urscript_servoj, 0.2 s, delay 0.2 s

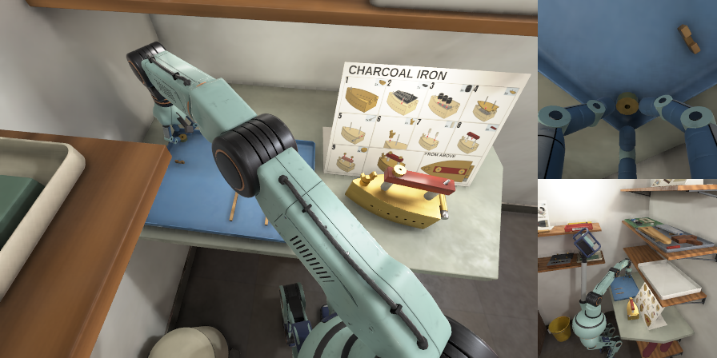R joints -36 59 31 -7 72 -59, 581 421 43, 13 8 -99, -9 99 7, 30, tips 0 -23 147, 19 11 146, -20 11 146. Torso joints 162. Base. Head -7 59. Camera 48 202 597, 51 -6 -86, -11 -99 0
servoj([-0.6219, 1.0373, 0.5372, -0.1264, 1.2526, -1.0267])
rq_move(202)
set_thumb([0.000, -0.023, 0.147])
set_index([0.019, 0.011, 0.146])
set_middle([-0.020, 0.011, 0.146])
set_torso([0.162])
set_base([0.000, 0.000, 0.0000])
set_head([-0.1138, 1.0286])

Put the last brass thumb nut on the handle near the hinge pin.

servoj([-0.6198, 1.0506, 0.5340, -0.1260, 1.2421, -1.0259])
set_index([0.020, 0.012, 0.146])
set_middle([-0.020, 0.011, 0.147])
set_base([0.000, 0.000, 0.0001])
